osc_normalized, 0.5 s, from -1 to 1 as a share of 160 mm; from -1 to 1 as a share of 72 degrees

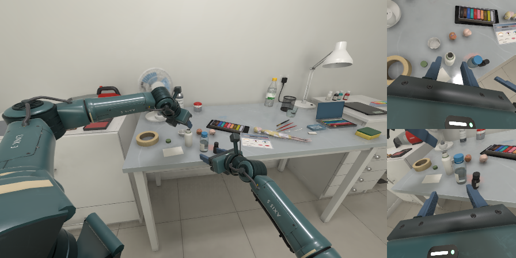R 552 300 63, 39 85 -35, 91 -41 0, 69. L 578 454 140, 67 13 -73, 9 -99 -9, 47. Camera 102 54 457, 70 52 -48, 59 -80 0

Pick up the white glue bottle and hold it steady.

[-0.002, 0.003, 0.000, 0.000, 0.000, 0.000, -0.26, 0.024, 0.034, -0.044, -0.040, -0.034, 0.051, 0.15]
